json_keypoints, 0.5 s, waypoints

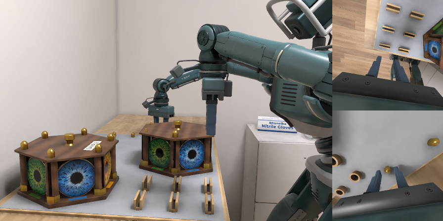R 535 -352 41, 0 0 -100, 83 -55 0, 36. L 386 288 207, 0 0 -100, -6 -100 0, 36. Base. Camera 467 1045 373, 3 -99 -17, -100 -4 1
{"right": {"points": [535.3, -351.3, 160.6, 511.6, -336.2, 40.6, 558.2, -367.0, 40.5]}, "left": {"points": [386.0, 287.7, 326.5, 384.2, 260.4, 206.4, 387.5, 315.9, 206.6]}, "base": [0.0, 0.0, 0.000]}

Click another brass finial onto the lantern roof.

{"right": {"points": [534.6, -351.4, 143.4, 511.3, -336.0, 23.4, 557.9, -366.8, 23.4]}, "left": {"points": [386.0, 287.7, 326.5, 384.3, 260.4, 206.4, 387.5, 315.9, 206.6]}, "base": [-0.2, -0.2, 0.000]}
